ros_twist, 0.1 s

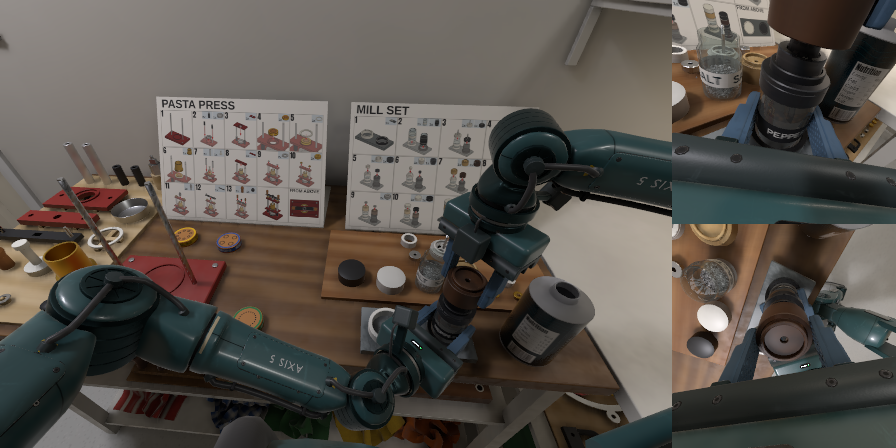R 329 -275 153, 0 0 -100, -95 -30 0, 55. L 329 -275 55, 42 -89 -18, -90 -43 0, 51. Base. Camera 112 -22 493, 74 -20 -64, -26 -97 0

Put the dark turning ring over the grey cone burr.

right_twist: {linear: {x: 0.000, y: 0.000, z: -0.028}, angular: {x: 0.00, y: 0.00, z: 0.00}}
right_gripper: {position: 0.045}
left_twist: {linear: {x: 0.000, y: 0.000, z: 0.000}, angular: {x: 0.00, y: 0.00, z: 0.00}}
left_gripper: {position: 0.041}
cmd_vel: {linear: {x: 0.000, y: 0.000}, angular: {z: 0.00}}
